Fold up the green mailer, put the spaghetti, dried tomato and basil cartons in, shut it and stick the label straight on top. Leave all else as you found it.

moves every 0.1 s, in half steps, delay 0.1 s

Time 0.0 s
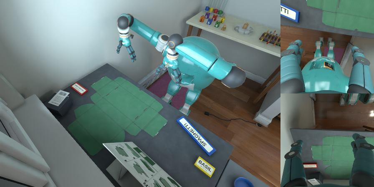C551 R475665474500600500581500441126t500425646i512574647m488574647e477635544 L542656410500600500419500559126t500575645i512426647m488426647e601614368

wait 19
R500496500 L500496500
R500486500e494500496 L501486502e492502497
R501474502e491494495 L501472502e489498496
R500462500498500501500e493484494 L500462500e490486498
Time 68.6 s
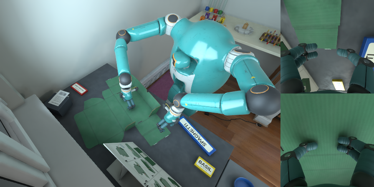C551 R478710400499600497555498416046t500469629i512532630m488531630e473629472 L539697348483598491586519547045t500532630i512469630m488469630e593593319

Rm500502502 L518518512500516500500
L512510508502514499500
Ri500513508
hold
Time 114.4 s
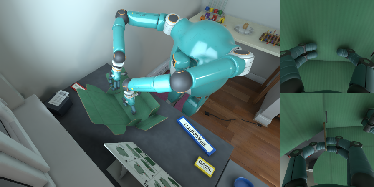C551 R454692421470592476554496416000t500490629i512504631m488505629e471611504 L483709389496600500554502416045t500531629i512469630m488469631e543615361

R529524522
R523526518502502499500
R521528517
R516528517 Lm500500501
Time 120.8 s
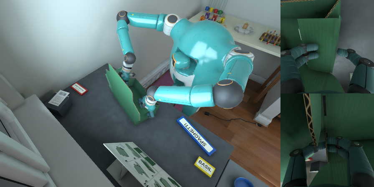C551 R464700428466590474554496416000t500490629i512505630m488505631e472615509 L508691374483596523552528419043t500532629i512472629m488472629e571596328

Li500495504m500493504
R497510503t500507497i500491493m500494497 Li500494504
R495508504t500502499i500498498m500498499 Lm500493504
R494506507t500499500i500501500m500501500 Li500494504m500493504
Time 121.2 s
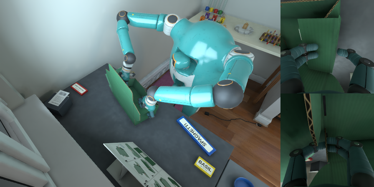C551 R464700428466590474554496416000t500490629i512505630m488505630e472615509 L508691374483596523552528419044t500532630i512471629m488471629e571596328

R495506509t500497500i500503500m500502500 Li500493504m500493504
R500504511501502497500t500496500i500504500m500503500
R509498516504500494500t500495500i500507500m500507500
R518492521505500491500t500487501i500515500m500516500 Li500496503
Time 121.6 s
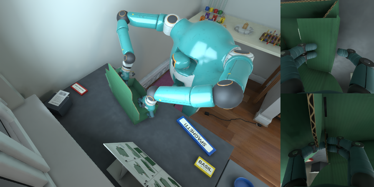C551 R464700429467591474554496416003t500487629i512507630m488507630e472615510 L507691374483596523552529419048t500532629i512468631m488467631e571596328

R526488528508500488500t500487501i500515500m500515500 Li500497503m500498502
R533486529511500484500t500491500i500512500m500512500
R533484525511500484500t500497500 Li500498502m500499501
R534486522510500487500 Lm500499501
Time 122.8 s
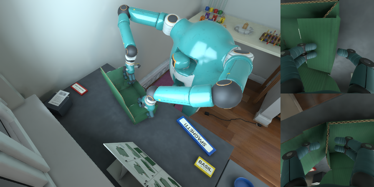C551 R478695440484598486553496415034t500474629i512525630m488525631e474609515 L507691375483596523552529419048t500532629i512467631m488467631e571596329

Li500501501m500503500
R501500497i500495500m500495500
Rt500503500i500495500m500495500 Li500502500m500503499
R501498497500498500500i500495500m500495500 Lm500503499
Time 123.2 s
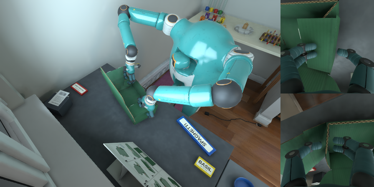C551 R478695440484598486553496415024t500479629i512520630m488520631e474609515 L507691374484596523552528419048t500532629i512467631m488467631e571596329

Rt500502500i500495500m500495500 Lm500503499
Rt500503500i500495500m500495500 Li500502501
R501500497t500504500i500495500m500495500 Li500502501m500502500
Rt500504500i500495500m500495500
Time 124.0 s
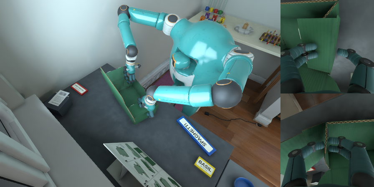C551 R478694439484598486554496416006t500486630i512509631m488509631e474609515 L507691375484596523552528419046t500532629i512468630m488470630e571596329

R494506492t500505500
R490510487t500503497i500498498m500498498 Lm500499501
R489514485t500507494i500495496m500495496e495502483 Li500503501
R488516488t500511491i500491494m500491493
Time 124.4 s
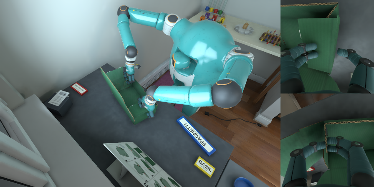C551 R477695438484598486554496416000t500489630i512506631m488506631e473609513 L507691374484596523552528419045t500532629i512468631m488471630e571596329

R487516490m500490493 Li500504500m500498501
R488516492t500511493m500489493
R493512494
R497506497 Lm500498500
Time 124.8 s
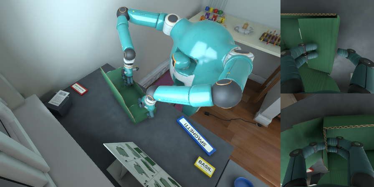C551 R475698436485598486554496416000t500490628i512505629m488506630e472610510 L507691374484596523552528419045t500532629i512469631m488470631e571596329

Li500503500
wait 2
R502500499
R503498501
R505498502 Lm500499501
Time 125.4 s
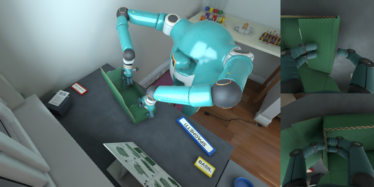C551 R475698436485598486554496416000t500490628i512505629m488506630e472610510 L507691375484596523552528419046t500532629i512469630m488469630e571596329

R505498502
R503498501500500500500 Li500502501
hold
hold
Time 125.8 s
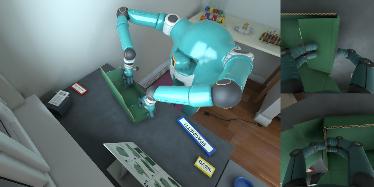C551 R475697436485598486554496416000t500490628i512505629m488505630e472610511 L507691374484596523552528419046t500532629i512470630m488468631e571596329

L504506498499500498500t500495500i500507500m500505500
L501506502500498500500t500489500i500512500m500512500
L499508503502498499500t500489500i500511500m500512500
L502508499503498501500t500497499i500501499m500502499
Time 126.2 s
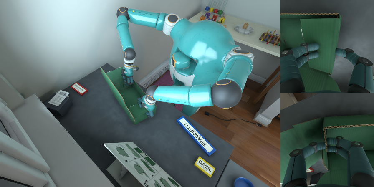C551 R475697436485598486554496416000t500490628i512505629m488505630e473610511 L507691375483596523552528420036t500528630i512475630m488474631e571596329

L503508497503500503500t500493496i500502498m500502498
Rt500511494i500492497m500489492 L504510494505500502500t500488493i500505496m500505496
L506510493505500502500i500507497m500507497
L506508493505500502500t500487495i500509498m500509498
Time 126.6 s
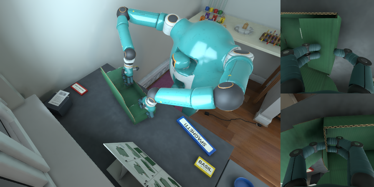C551 R475697436485598486554496416000t500490629i512505629m488505630e473610511 L507692374481595526552532421028t500523628i512478628m488477628e572598327

L505510496503500503500
L503514497500500500500t500490497i500506500m500507500
L504518498497500497500t500490496i500505500
L502522499493500494500t500491497
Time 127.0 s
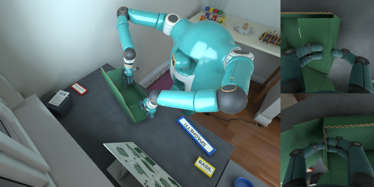C551 R475697436485598486554496416000t500490629i512505630m488505630e473610511 L508692373479594528552535422019t500519627i512483626m488482627e575599325

L502526499490500491500t500493498i500505501m500504501
L504532498489500490500t500494498i500504501m500503501
L503536497489502490500t500495499i500503502m500502502
R499504498 L503540497486500489500t500496500i500502503
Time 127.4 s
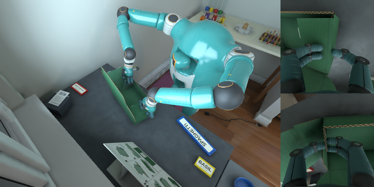C551 R475697436484598486554496416000t500490629i512505630m488505630e473610511 L508692374483596523553529420019t500518627i512483625m488482626e572598328

R497502499 L497502499500500500500
Lt500496500m500501504
Lt500495498m500502502
Lt500494498i500502502
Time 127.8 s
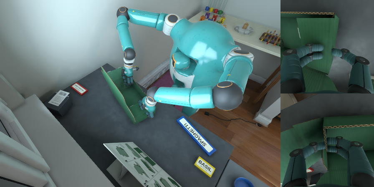C551 R475697436485598486554497416000t500490629i512505630m488505630e472610511 L508692373483596523553528420018t500519628i512484627m488483627e572598328

hold
hold
hold
L498506501502500499500t500495498i500501502m500501502
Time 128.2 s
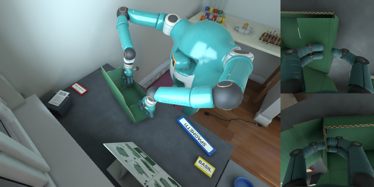C551 R475697436485598486554496416000t500490629i512505630m488505630e472610511 L508692374483596522553528420017t500519629i512484627m488484628e572597328

L497506503504500500500t500498499i500498502m500498502
L496506506502500499500t500505500i500491503m500492503
Rm500488491 L497506508497500499500t500512501i500487503m500487503
L496506506t500513501i500486503m500486503
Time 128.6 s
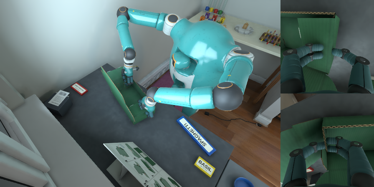C551 R475697436485598486554497416000t500490629i512504630m488505630e473610511 L507692374483596524553530420022t500521629i512482628m488482628e572598328

Lt500511501i500486502m500487502
L501506497499500498500t500505501i500489502m500489502
Li500491501m500492501
Lt500499500i500494501m500494501
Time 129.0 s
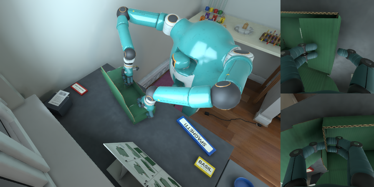C551 R475697436485598486554496416000t500490629i512504630m488505630e473610511 L506692375483596523553529420048t500533631i512467630m488468630e571598328

Lt500499499i500497501
Li500499501m500499501
Li500501501
R499500498500500500500t500506497i500496498m500493495 Li500502501m500501501
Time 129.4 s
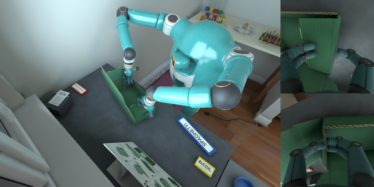C551 R475697436485598486554496416000t500490629i512504630m488505630e473610511 L506692375483596523553529420050t500532630i512464631m488464631e571598328

R496500502t500501500i500499500m500499500 Lm500502501
R495500504t500499500i500501500m500501500 Li500503500m500503500
R494500505501500497500t500497500i500503500m500503500 Li500503500m500503500
R491500504t500496499i500504499m500504499 Li500504500m500503500
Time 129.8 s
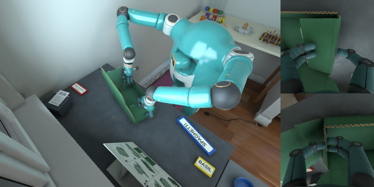C551 R475697437485598486554496416001t500488630i512506631m488506631e473609511 L506692375483596523553529420049t500532630i512466631m488466631e571598328

R487498501499500503500t500493500i500509500m500509500 Lm500503500
R479500498496500506500t500485501i500516500m500515500 Li500504500m500503500
R464502494492502512500t500489500i500516500m500515500
R456502489490502517500t500493500i500511500 Lm500503500
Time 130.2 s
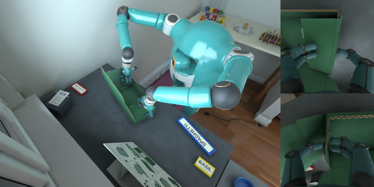C551 R471697437483597484554496416022t500478630i512517630m488517630e473609513 L506692375483596523553529420047t500532630i512468631m488468631e571598329

R460500483488502518500
R462500479489502516500
R463500477489502516500
R471500480492502512500 Lm500501500
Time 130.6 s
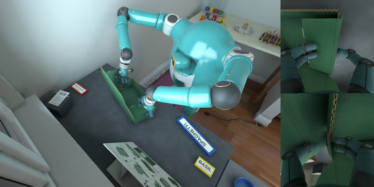C551 R462696433470593477553497416034t500474629i512525630m488525630e473611513 L506692375483596523553529420046t500532630i512469631m488469631e571598329

R487500490496500506500 Lm500501499
R497500497 Li500502500
hold
Li500502500
Lm500499501
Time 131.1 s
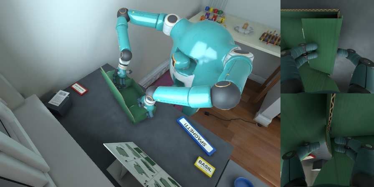C551 R459696431466591475553497416034t500474629i512525630m488525630e473612512 L506692375483596523553529420045t500532630i512469630m488470630e571598329

hold
R503500501 Li500501500
hold
R503500501
Lm500499500
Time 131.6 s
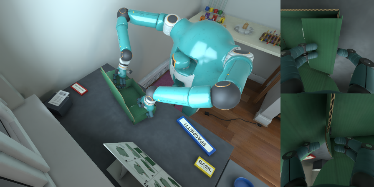C551 R459696431466591475554497416034t500474629i512525630m488525630e473612513 L506692375483596523553529420045t500532630i512469630m488470630e571598329

R500500500
Rt500502500 Lm500498501
Rt500506500i500496500m500495500
hold
R501500497i500496500
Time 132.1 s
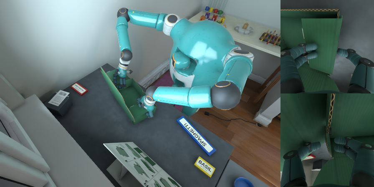C551 R459696431466591475553497416029t500477629i512523630m488523630e473612513 L506692375483596523553529420046t500532630i512469630m488469630e571598328

R501500497498502501500t500502500i500496500m500495500
Rt500502500i500496500m500495500
Rt500502500i500496500 Li500501501
R501500497t500503500i500496500m500495500
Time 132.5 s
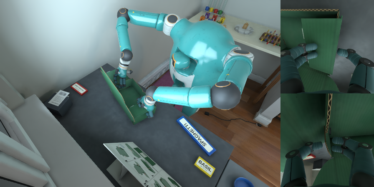C551 R459696431466590475553496415020t500481630i512519630m488517630e473612513 L506692375483596523553529420046t500532630i512469630m488469630e571598328

Rt500503500i500496500m500495500
R501500497t500504500i500496501
Rt500504500i500496501m500495501
R501500497t500504500i500495500m500495500
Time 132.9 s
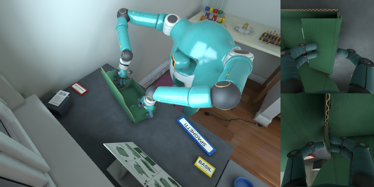C551 R460696430466590475553496415012t500484630i512514631m488512630e473612512 L506692375483596523553529420046t500532630i512469631m488469631e571598328

Rt500504500i500495500m500495500
R504504498t500504500i500495500m500495500
R509510500t500504500i500495500m500495500
R514516502t500499500i500495500m500500499
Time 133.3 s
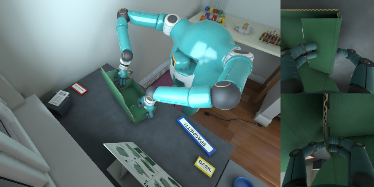C551 R460696430466590474553496415003t500488630i512509631m488507631e473613512 L506692375483596523553529420046t500532630i512469631m488469631e571598328

R514518502t500504497i500497498m500496497 Li500502500
R512514501t500509493i500495495m500492494
Rt500513491i500493494m500490494 Lm500500501
Rt500511493 Lm500501500
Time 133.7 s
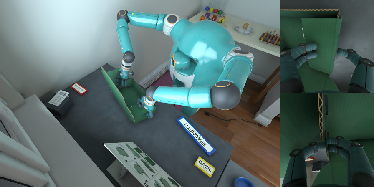C551 R463699430466590475553496415000t500490628i512505629m488506629e472615511 L506692375483596523553529420046t500532630i512469631m488468631e571598328

Rt500511493i500492495m500490495
Rt500510494i500492496
R499502503t500505497i500496498m500495498
R497500503t500499500i500500499m500499500
R495498504t500498500i500502500m500502500
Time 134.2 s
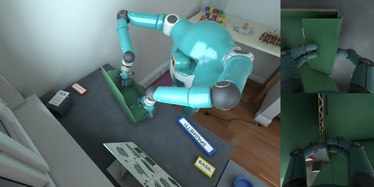C551 R463699430466590475553496415000t500490629i512505629m488506630e472615511 L506692375483596523553529420046t500532630i512469631m488469631e570598329

R494496505t500497500i500503500m500503500
R491492500t500496500i500504500m500504500
R489484490t500491501i500510501m500510500e499486492
R491484489499502503500t500487500i500515501m500516500
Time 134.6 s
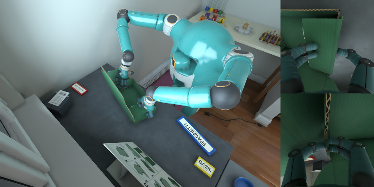C551 R461698431466590475553496415006t500486629i512509629m488510630e473614512 L506692375483596523553529420046t500532630i512470631m488469631e570598329

R497492493i500514501 Li500501500
R501498497500500500500t500494500i500510501m500509501 Li500500501
R500500500 Li500500501
Li500499500
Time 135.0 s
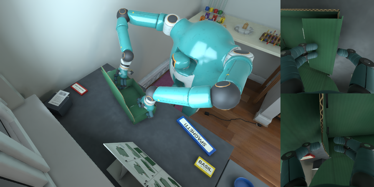C551 R461696429465590475552496415032t500475629i512523630m488524630e472612511 L506692375483596523553529420046t500532630i512470631m488469631e570598329

Rt500505500i500498500m500498500
Rt500508500i500495500m500495500
Rt500506500m500495500
Ri500495500m500495500
Rt500501500i500495500m500495500
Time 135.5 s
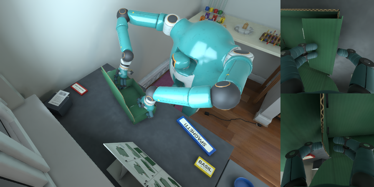C551 R460696429465590475552496415024t500481629i512521631m488521631e472612511 L506692375483596523553529420046t500532630i512469630m488469631e570598329

Rt500501500i500495500m500495500
Rt500502500i500495500m500495500
Rt500503500i500495500m500495500
Rt500503500i500495500m500495500 Li500500501
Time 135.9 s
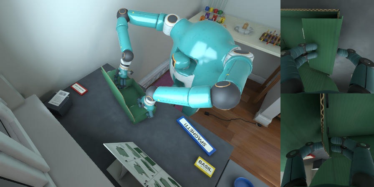C551 R460696429465590475552496415017t500482629i512515631m488516631e472612511 L506692375483596523553529420046t500532630i512469630m488469631e570598329

Rt500504500i500495500m500495500
Rt500504500i500495500m500495500
Rt500504500i500495500m500495500
Rt500504500i500495500m500495500
